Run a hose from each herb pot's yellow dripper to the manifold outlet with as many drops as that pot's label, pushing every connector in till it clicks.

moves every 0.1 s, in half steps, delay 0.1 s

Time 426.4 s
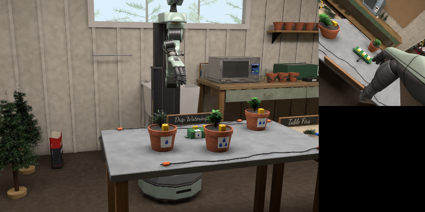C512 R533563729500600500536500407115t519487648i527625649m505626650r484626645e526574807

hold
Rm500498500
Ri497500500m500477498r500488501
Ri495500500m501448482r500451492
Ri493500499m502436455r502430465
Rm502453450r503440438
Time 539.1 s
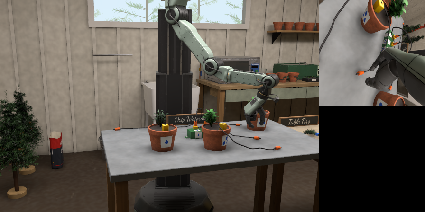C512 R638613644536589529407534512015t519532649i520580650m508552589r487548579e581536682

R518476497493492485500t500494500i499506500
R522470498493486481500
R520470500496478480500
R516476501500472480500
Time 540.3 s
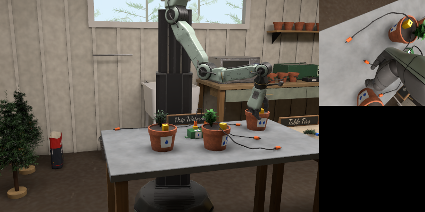C512 R645597646545572553435567464024t519526649i519586650m508552589r487548579e572543687

R492480497499466484500
R490482495499466484500
R488484495499466484500
R486484495499466484500
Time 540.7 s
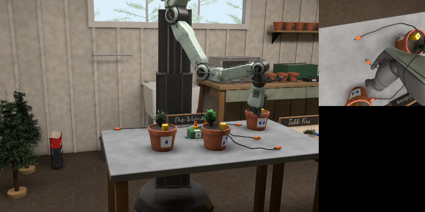C512 R643593645538567563455574449024t519526649i519586650m508552589r487548579e570544686

R484484495497466486500
R484486493497466486500
R482486493497466486500
R481486491497466486500
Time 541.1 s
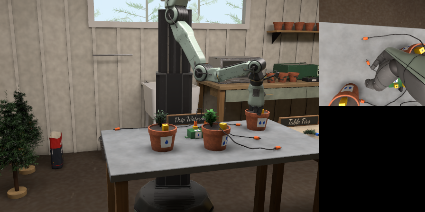C512 R639590644528565571479576439024t519526649i519586650m508552589r487548579e567545685

R479488490497464486500
R479490490497464486500
R479490490497466486500
R477490488495466486500
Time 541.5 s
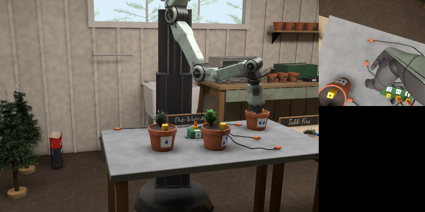C512 R634587643515564575505576435024t519526649i519586650m508552589r487548579e565545683

R475492488495466486500
R475492488495466486500
R473492486493466485500
R473494486493464485500
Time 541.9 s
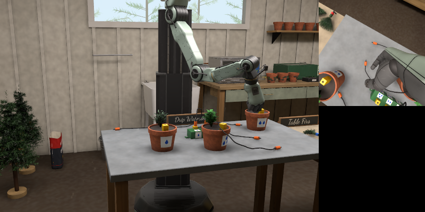C512 R628585640502566575530571436024t519526649i519586650m508552589r487548579e562545682

R473496486495464488500
R473496484495466488500
R473496484493466485500
R473496482493466485500
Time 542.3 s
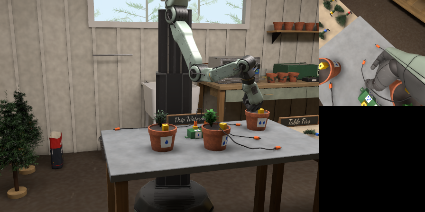C512 R622585636490570571553564444024t519526649i519586650m508552589r487548579e560545680

R473498482493466487500
R471498482491466487500
R471500482491466485500
R471500480493466485500
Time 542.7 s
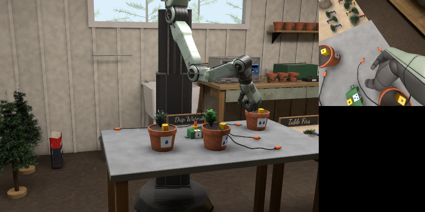C512 R615584632480576562573554457024t519526649i519586650m508552589r487548579e558545678

R474500478493466485500
R474500478491466485500
R473502480491466485500
R473502480491466485500
